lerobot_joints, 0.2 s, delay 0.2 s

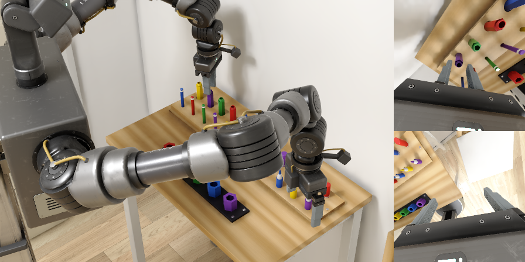R joints 117 34 -125 93 -70 22 146, 563 -320 213, 0 0 -100, 0 -100 0, 110. L joints 103 34 -123 83 -65 14 96, 587 336 109, 0 0 -100, -68 -73 0, 34. Torso joints 717. Base. Camera 7 -1245 1316, 24 73 -64, 93 -35 -5
{"right_j1.pos": 117.4, "right_j2.pos": 34.0, "right_j3.pos": -125.3, "right_j4.pos": 92.9, "right_j5.pos": -69.8, "right_j6.pos": 21.5, "right_j7.pos": 145.7, "right_grip.pos": 100, "left_j1.pos": 103.0, "left_j2.pos": 33.8, "left_j3.pos": -123.4, "left_j4.pos": 83.0, "left_j5.pos": -65.2, "left_j6.pos": 13.9, "left_j7.pos": 96.3, "left_grip.pos": 31, "t1.pos": 716.5, "forward.pos": 0.0, "left.pos": 0.0, "turn_left.pos": 0.0}

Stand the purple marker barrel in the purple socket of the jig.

{"right_j1.pos": 117.5, "right_j2.pos": 34.1, "right_j3.pos": -125.3, "right_j4.pos": 93.0, "right_j5.pos": -69.8, "right_j6.pos": 21.5, "right_j7.pos": 145.8, "right_grip.pos": 100, "left_j1.pos": 98.9, "left_j2.pos": 33.4, "left_j3.pos": -123.4, "left_j4.pos": 81.1, "left_j5.pos": -62.7, "left_j6.pos": 11.7, "left_j7.pos": 95.6, "left_grip.pos": 31, "t1.pos": 716.6, "forward.pos": 0.1, "left.pos": 0.0, "turn_left.pos": 0.0}
